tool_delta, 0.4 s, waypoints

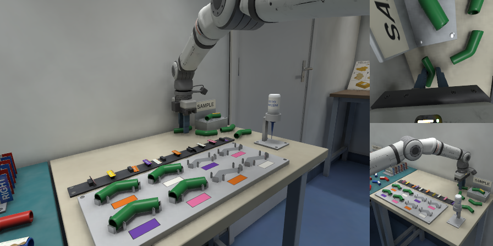R -13 218 762, -3 100 5, 50 6 -86, 24. Camera 235, -1 25 97, 100 4 0

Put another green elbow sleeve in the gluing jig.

R487542459498500452498
